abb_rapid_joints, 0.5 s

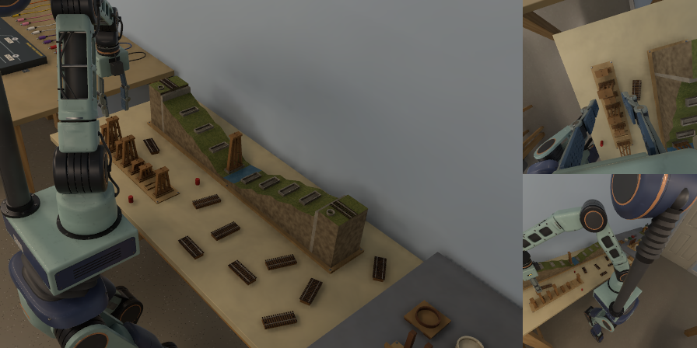R joints -57 28 -3 96 2 56 -37, 328 413 167, 0 0 -100, 100 1 0, 54. Torso joints 337. Base. Camera -370 -1013 1112, 54 58 -61, 76 -65 6
MoveAbsJ [-56.9,28.2,-3.4,95.6,1.6,56.4,-37.3], vmax, fine, tool0;
g_MoveTo 54.2;
Set_torso [337.3];
Set_base [0.0,0.0,0.0];

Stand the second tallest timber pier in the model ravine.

MoveAbsJ [-57.9,29.8,-2.8,95.5,1.7,54.7,-35.8], vmax, fine, tool0;
Set_base [-0.1,0.1,0.0];
